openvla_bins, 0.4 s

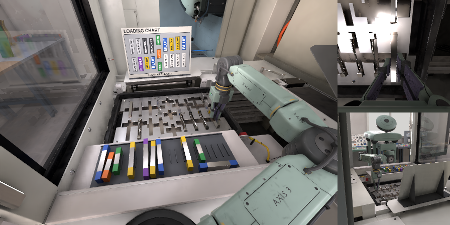R 227 8 670, 0 75 66, 99 -9 10, 14. Base. Head -8 41. Camera 543, 0 -75 -66

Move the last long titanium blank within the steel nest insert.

70 113 102 128 128 128 0 128 128 128 128 128
